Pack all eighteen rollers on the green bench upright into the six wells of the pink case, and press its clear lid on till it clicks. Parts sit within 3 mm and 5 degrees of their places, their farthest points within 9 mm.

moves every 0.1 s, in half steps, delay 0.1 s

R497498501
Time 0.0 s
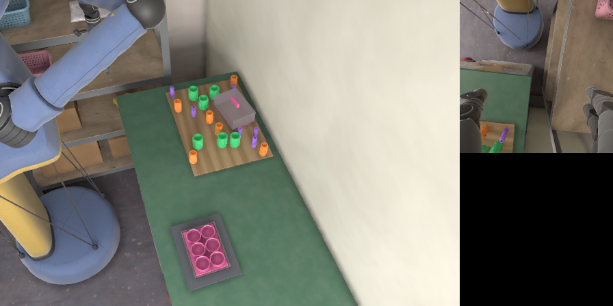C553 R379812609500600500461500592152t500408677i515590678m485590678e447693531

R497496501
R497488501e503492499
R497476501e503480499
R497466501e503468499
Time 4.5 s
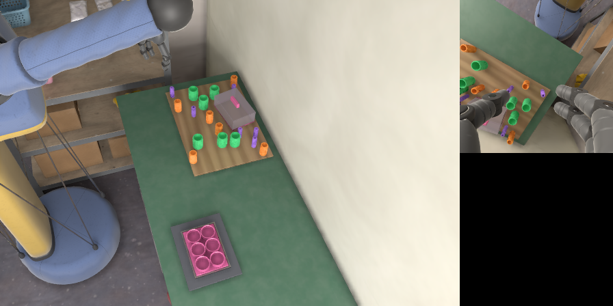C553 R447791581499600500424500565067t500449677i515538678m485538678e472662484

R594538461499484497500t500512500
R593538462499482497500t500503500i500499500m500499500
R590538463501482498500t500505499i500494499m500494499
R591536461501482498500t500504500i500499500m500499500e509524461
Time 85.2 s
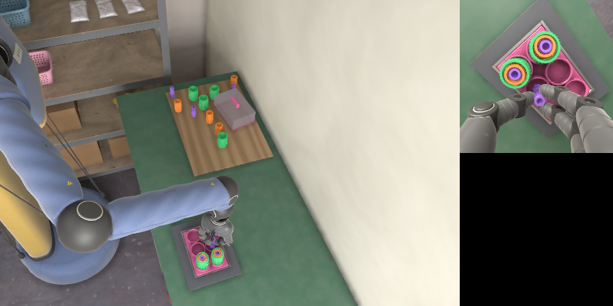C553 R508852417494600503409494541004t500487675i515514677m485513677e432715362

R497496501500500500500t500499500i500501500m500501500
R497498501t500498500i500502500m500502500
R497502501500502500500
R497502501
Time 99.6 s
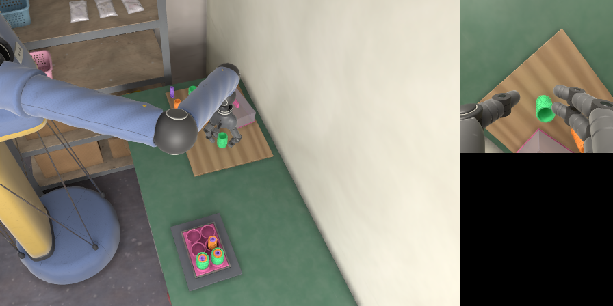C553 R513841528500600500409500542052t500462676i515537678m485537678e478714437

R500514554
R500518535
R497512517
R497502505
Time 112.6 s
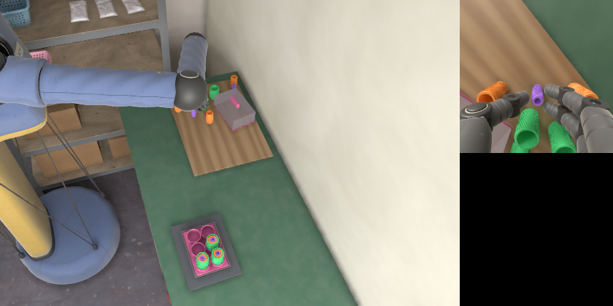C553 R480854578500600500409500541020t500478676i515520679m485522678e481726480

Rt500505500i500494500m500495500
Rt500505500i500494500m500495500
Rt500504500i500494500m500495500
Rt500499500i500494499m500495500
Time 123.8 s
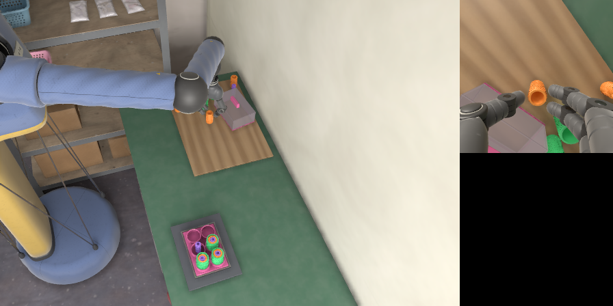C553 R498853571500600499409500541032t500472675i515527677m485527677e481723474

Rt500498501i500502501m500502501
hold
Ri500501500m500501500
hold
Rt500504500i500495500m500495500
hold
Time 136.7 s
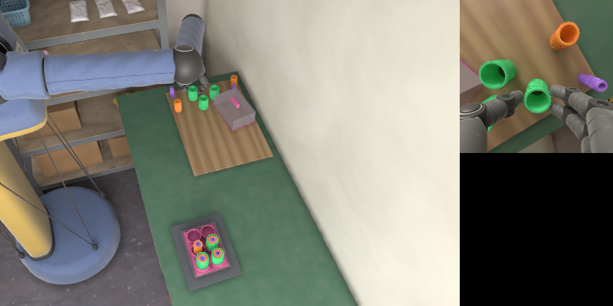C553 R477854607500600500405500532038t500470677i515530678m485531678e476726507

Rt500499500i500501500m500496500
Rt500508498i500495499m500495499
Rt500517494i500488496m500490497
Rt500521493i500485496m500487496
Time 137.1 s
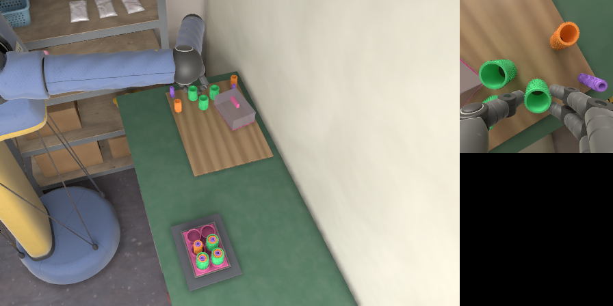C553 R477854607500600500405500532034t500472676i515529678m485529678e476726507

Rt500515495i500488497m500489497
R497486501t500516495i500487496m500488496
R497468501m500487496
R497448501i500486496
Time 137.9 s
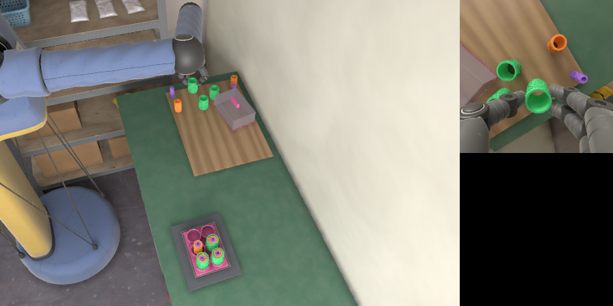C553 R477836605501600500405501532033t500473676i515528678m485529678e478710504

R504468416t500521492i500483495m500483495e517478421
R509482396499502502500e518488401
R508494393t500521492e514494399
R504500393499502502500e509500400
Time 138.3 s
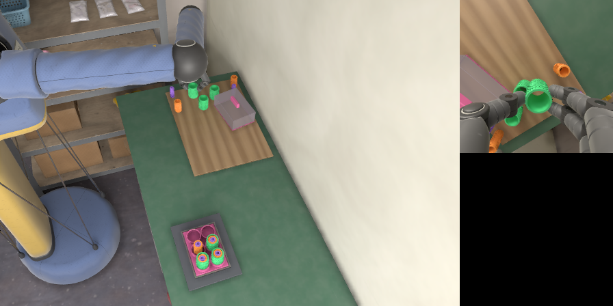C553 R479833583500600501405500532033t500473676i515528678m485529678e481706483

R506492396e505494398
R506496394497502501500e501496402
R507496395e497496400
R507496395499502502500e493500395
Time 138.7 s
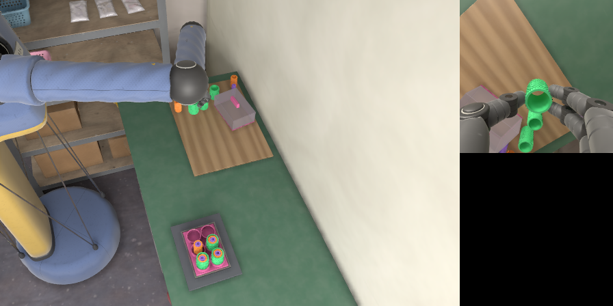C553 R481832560500600500406500534033t500473676i515528678m485529678e481704461

R507494395e489496395
R506498394e484500399
R506496394498502499500e479498399
R507494395e475496398
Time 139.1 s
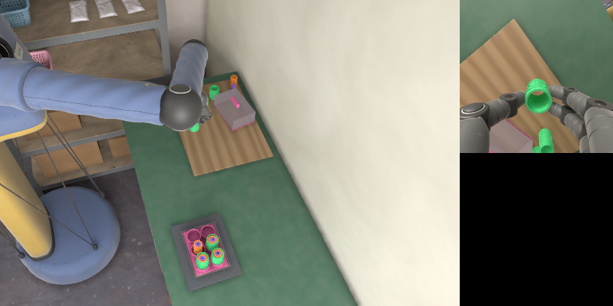C553 R483832536500600501406500535033t500473676i515528678m485529678e478703437

R506494396e472498404
R507496395499502502500e467500400
R507496395
R506496394498502499500
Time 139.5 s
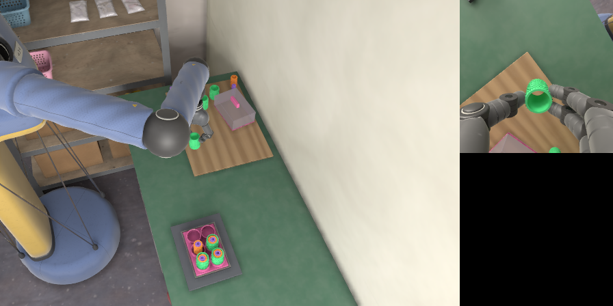C553 R485831512500600501407499536033t500473676i515528678m485529678e470702414

R507494395498502499500
R507496395e451502410
R506496394499502502500e445502409
R505494395e442516411
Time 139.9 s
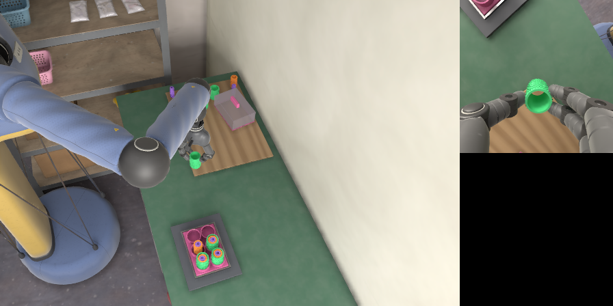C553 R488831488500600501407499537033t500473676i515528678m485529678e459703393

R506496394498502499500
R508494393
R507496395498502499500
R506494396
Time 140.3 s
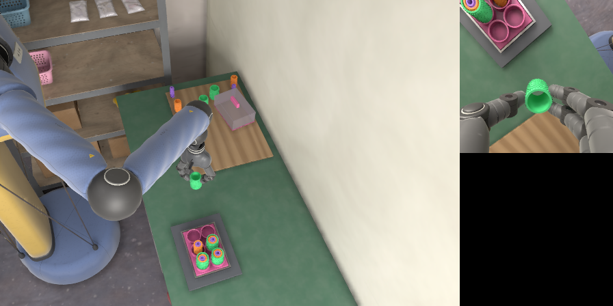C553 R490830464500600501408500538033t500473676i515528678m485529678e444707374

R507494395498502499500
R507496395e434508439
R506496394500502500500e434508444
R506494396500502500500
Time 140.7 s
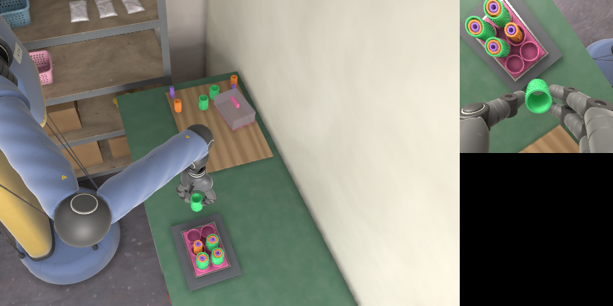C553 R492830440500600501408500539033t500473676i515528678m485529678e429709360

R506496396497504501500
R506500405
R506502417
R504510435
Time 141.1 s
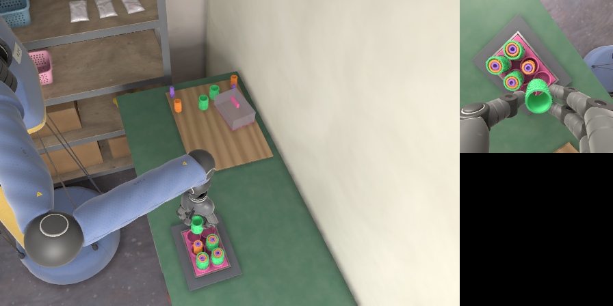C553 R494831419499600501409499541033t500473676i515528678m485529678e417712351

R501518456
R500516477
R498506492
hold
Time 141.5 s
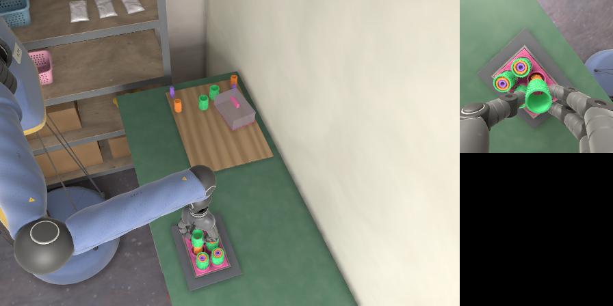C553 R494834412499600500409499541033t500473676i515528678m485529678e414713349

hold
R500504500
R501512498502500501500
R500520500
R497524501
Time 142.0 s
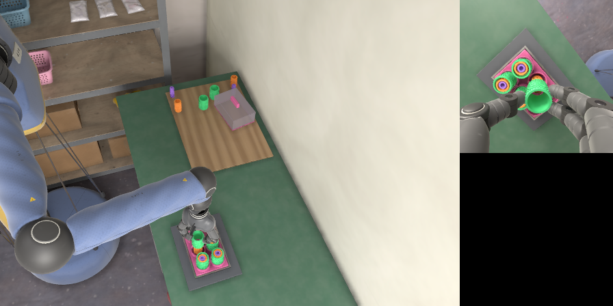C553 R495836412499600501409499541033t500473676i515528678m485529678e415714350

R496530502
R496536502m500482494
R496538502
R497536501
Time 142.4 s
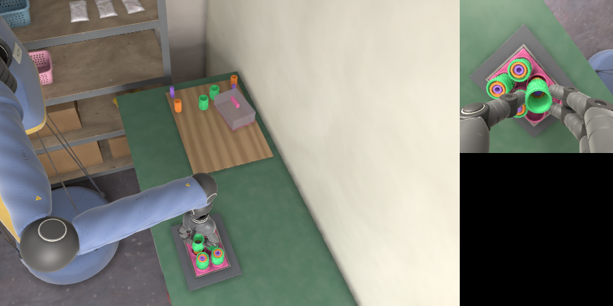C553 R495844412499600501409499541033t500473676i515528678m485529678e418715352

R497530501
R497522501
R496514502
R496506502
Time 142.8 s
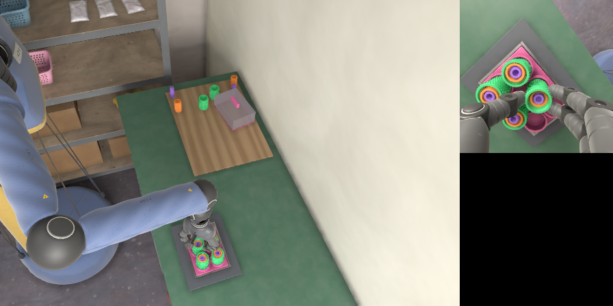C553 R495851412499600501409499541033t500473676i515528678m485529678e420715353

hold
R497498501
hold
hold
R497498501500498500500t500511497i500491498m500491498
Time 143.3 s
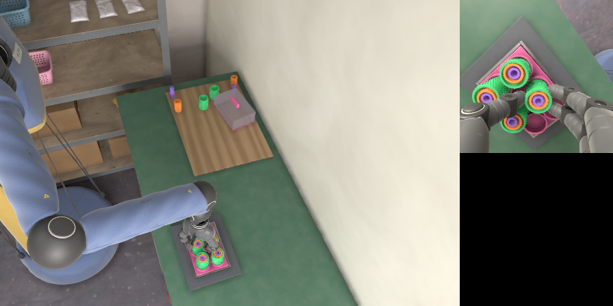C553 R495852412499600501409499541033t500473676i515528678m485529677e420716353

R497498501500496500500t500499500i500499500m500499500
R499498502500500500500t500499500i500501500m500501500
Rt500498500i500503500m500503500
R497498501500500500500t500497500i500504500m500504500
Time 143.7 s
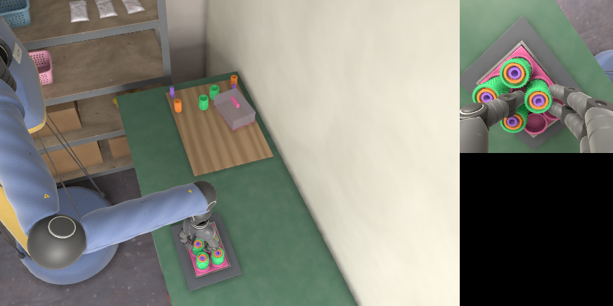C553 R495852412499600501409498540038t500470676i515530678m485531678e420716353

R497494501500498500500t500493500i500506500m500506500
R496478502
R494458506499498497500m500502500
R491444523i500501500
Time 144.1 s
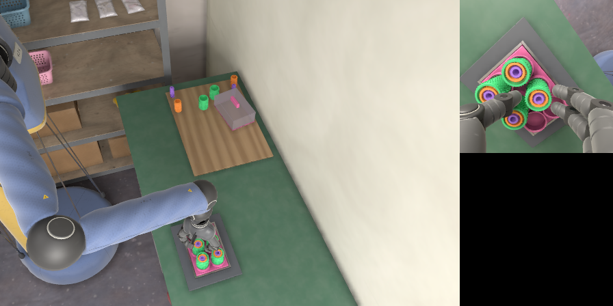C553 R495848412499600501408499539049t500464676i515536678m485536678e418715352

R487444546498500499500t500499500
R482462576498502499500
R478482599
R476492609e556492539
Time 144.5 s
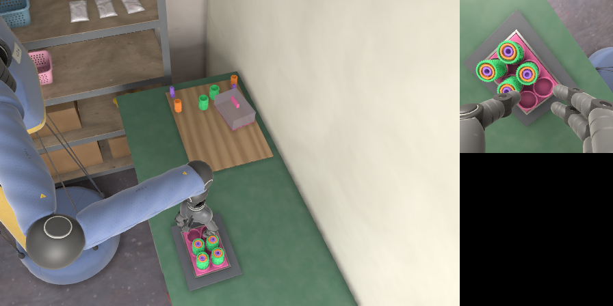C553 R491840428501600500408501540050t500463676i515536678m485536678e422714355

R474496608e562492544
R474496608e561496546
R473498607e558496551
R473498607e563496559
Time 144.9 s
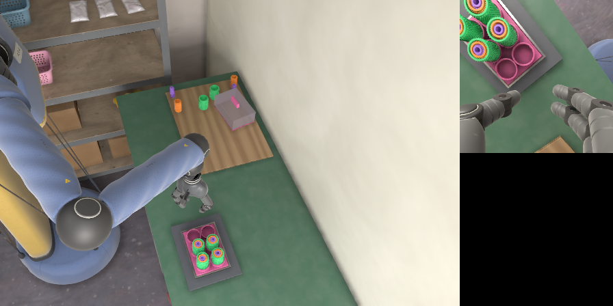C553 R486840451501600500408501540050t500463676i515536678m485536678e436712366

R474496608e563500562
R474496608e562502568
R474498608e561500569
R474498608e559502573
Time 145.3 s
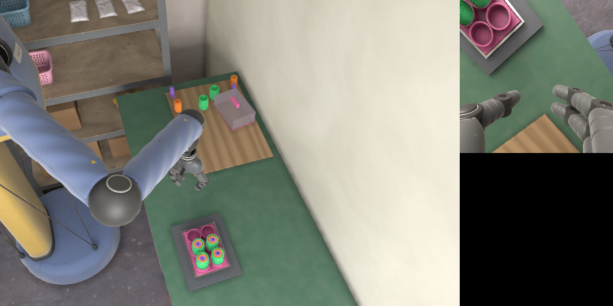C553 R481840475501600500408501540050t500463676i515536678m485536678e451712382

R474496608e557502576
R474496608e557506583
R473496607e554508589
R473498607e550506591
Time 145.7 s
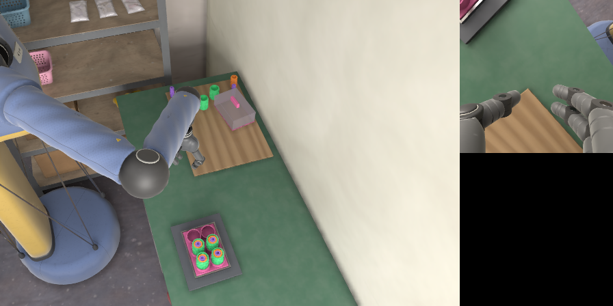C553 R476840499500600499408501540050t500463676i515536678m485536678e464712402

R474498608502502501500e546506593
R474496608e543506596
R473496607e539506598
R473498607
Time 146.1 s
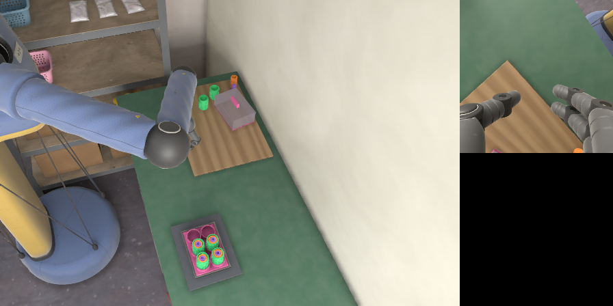C553 R471840523500600500409500541050t500463676i515536678m485536678e475713425

R474498608
R475498607
R475496607e520510603
R473496607e516502605
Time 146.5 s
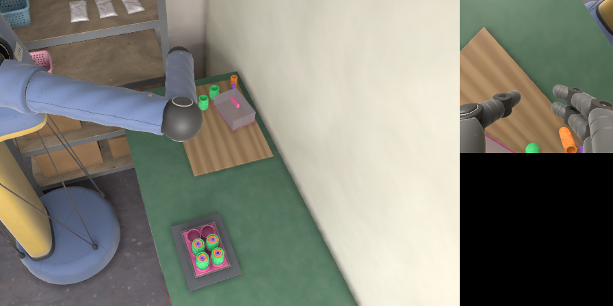C553 R466840547500600500409500541050t500463676i515536678m485536678e480715449

R474496608
R474498608
R474498606
R473498607e497510606
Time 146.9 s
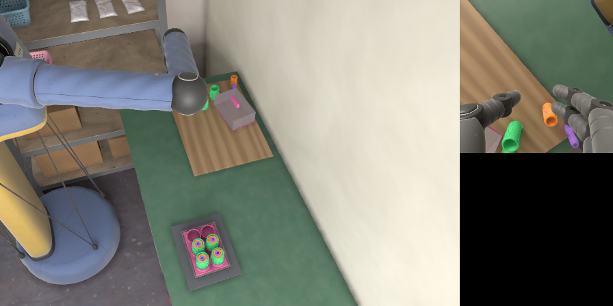C553 R460840570500600500409500541050t500463676i515536678m485536678e482717473

R474496608e493506605
R475498607
R476500602501502498500e483474609
R477504589e482474599
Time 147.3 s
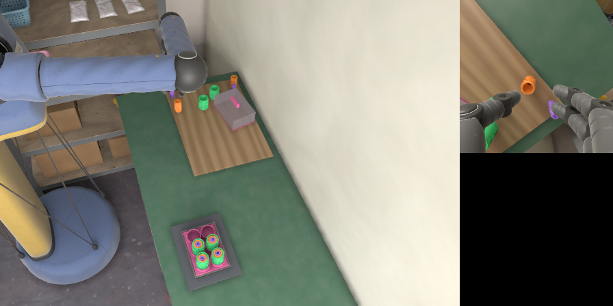C553 R455841594500600500409500541050t500463676i515536678m485536678e479715498

R481504577e485500575
R486516555e487522548
R491520534e490518532
R493514515
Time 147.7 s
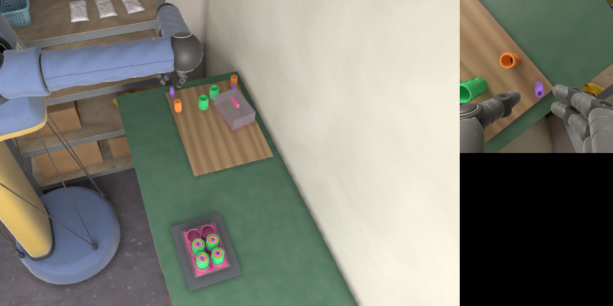C553 R452844606500600500409500542050t500463676i515536678m485536678e476716511

hold
R495500501
R496498502
R497500501t500504500i500496500m500496500
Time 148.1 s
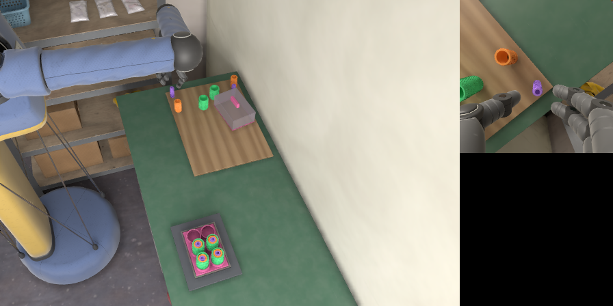C553 R452845607500600500409500541050t500463676i515536678m485536678e476716512

R497512501t500511500i500489500m500489500
R499526502t500505499i500496499m500496499
R499534502t500501500i500498500m500498500
R499532502t500501500i500499500m500499500
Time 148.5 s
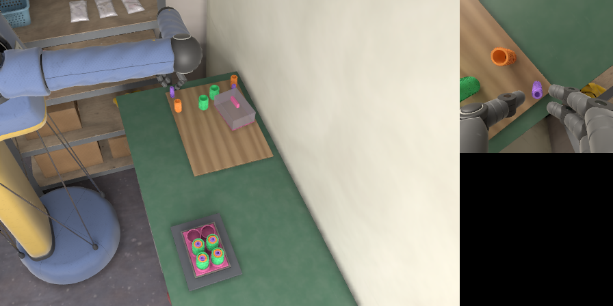C553 R453850607500600500409500541037t500470676i515530678m485530677e475720512

R497522501t500510498i500492499m500492499
R496512500t500502500i500497500m500498500
Rt500501500i500498500m500499500
R497500501t500508498i500493498m500493498
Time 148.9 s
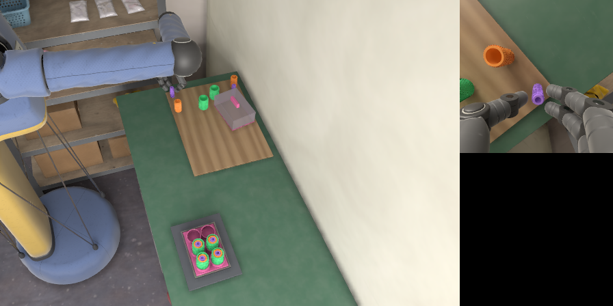C553 R453854607500600500409500541029t500474676i515525678m485526677e475723512

Rt500501500i500499500m500499500
Rt500506499i500495499m500495499
Rt500500502i500499502m500500502
Ri500498501m500498501
Rt500502501i500497501m500498501
Rt500504500i500495500m500496500
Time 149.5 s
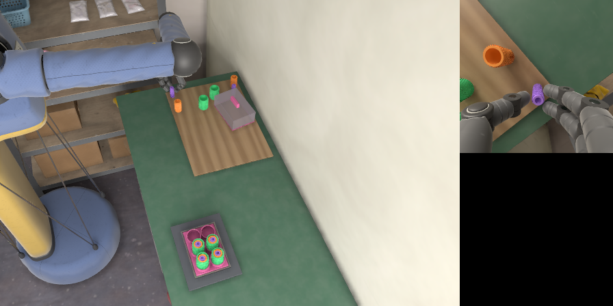C553 R453854607500600500409500541019t500479676i515520678m485521678e475723512

Rt500504500i500495500m500496500
Rt500504500i500495500m500495500
Rt500504500i500495500m500496500
Rt500501500i500495500m500495500
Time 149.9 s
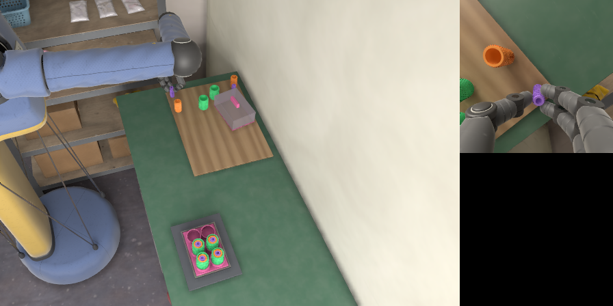C553 R453854607500600500409500541009t500484677i515514678m485516678e475723512

Rt500503499i500497499m500498499
Rt500510496i500493497m500493497
Rt500517492i500488494m500488495
Rt500518491i500487494m500487494
R497494501t500517492i500486494m500486494
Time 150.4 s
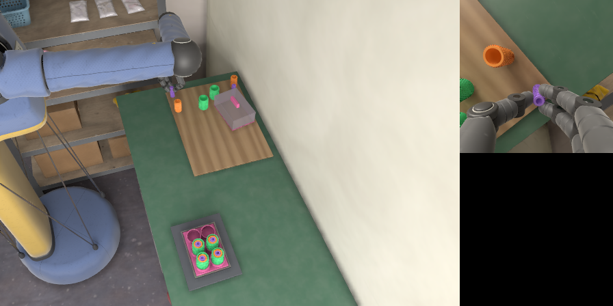C553 R453854607500600500409500541005t500486675i515512678m485514677e475723512

R497478501
R498456499
R501430487
R505416468e514442462
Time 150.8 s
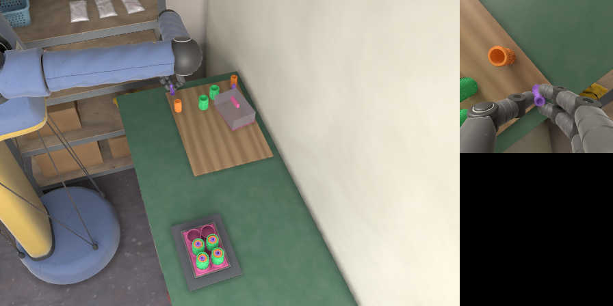C553 R453847607500600500409500541004t500486675i515512678m485514677e476717510

R515426441
R521450415
R527478402
R529496398e515494397
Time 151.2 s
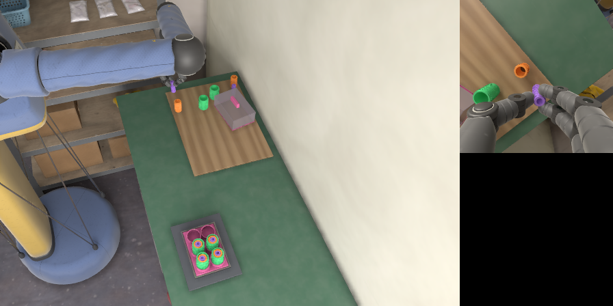C553 R457834592501600501409500541004t500486675i515512678m485514677e480709491

R527504397e510492401
R527502397
R527500397
R525506393
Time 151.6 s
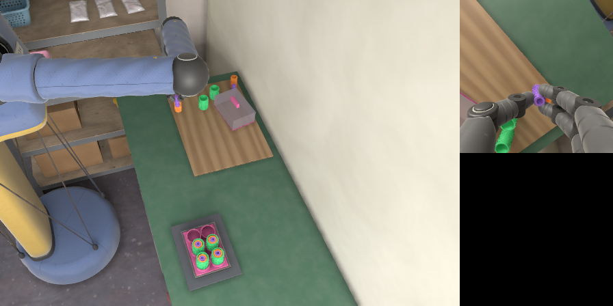C553 R464834569500600501409500541004t500486675i515512678m485514677e482707468

R528502395e493500395
R528502395e488496399
R527502397e485496397
R526500399e480500397
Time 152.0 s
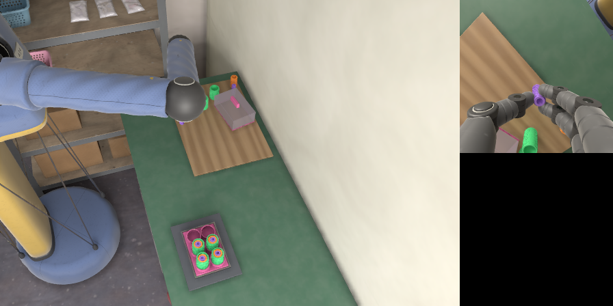C553 R470836545500600500409500541004t500486675i515512678m485514677e479706444

R526502399e476500397
R528504395e471498396
R528502395
R527500397
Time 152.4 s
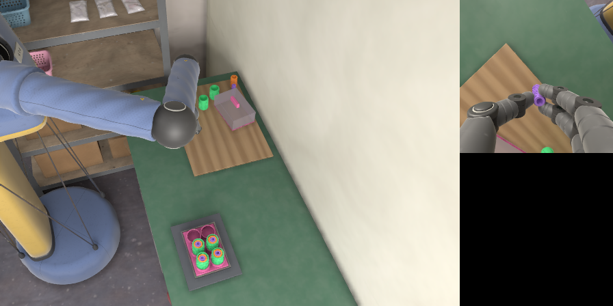C553 R477837522500600501409500541004t500486675i515512678m485514677e473706421

R525502396
R527502397e456498406
R528502395
R527500397
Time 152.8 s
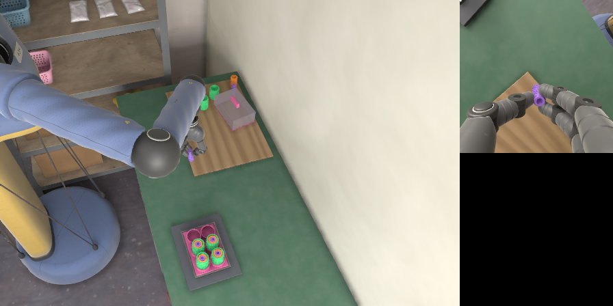C553 R483838498500600501409500541004t500486675i515512678m485514677e463706400

R527502397
R527502397e450504428
R527500397e450500432
R527500397e447508433
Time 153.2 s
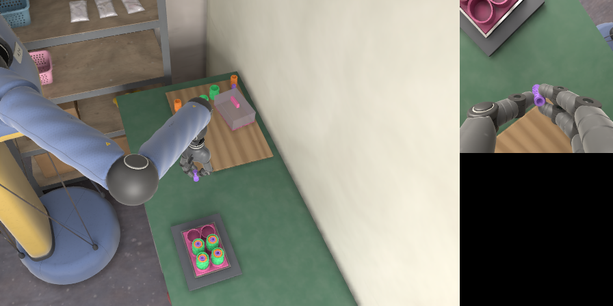C553 R490839475500600500409500541004t500486675i515512678m485514677e452707383

R528502395e446510435
R528502395e447508440
R526500399e451508449
R524504402e456512457
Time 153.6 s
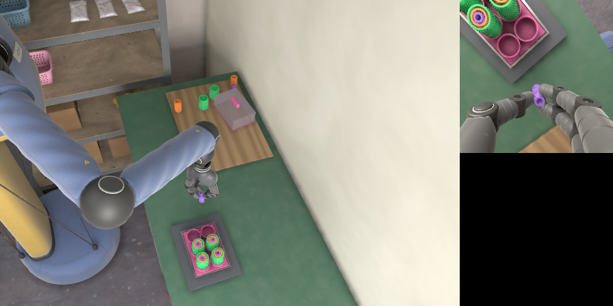C553 R497840452500600501409500541004t500486675i515512678m485514677e440708370

R522506413e464512467
R520510428e473508475
R513518447
R506520466
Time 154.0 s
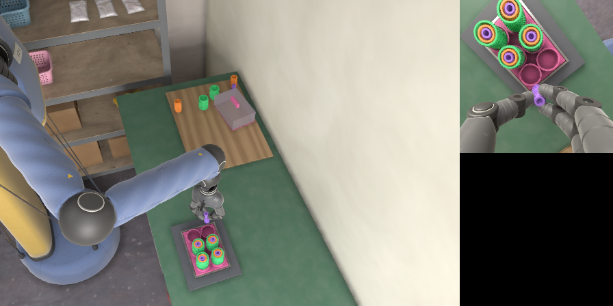C553 R502843433500600501409500541004t500486675i515512678m485514677e433710363

R504512486
hold
hold
hold
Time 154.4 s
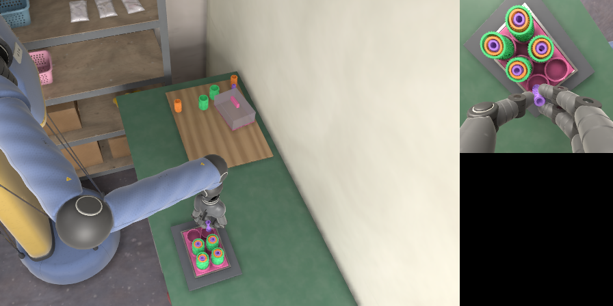C553 R503845430500600500409500541004t500486675i515512678m485514677e433711363

R498508499500500507500
R499520497503500514500
R500524500
R499522502
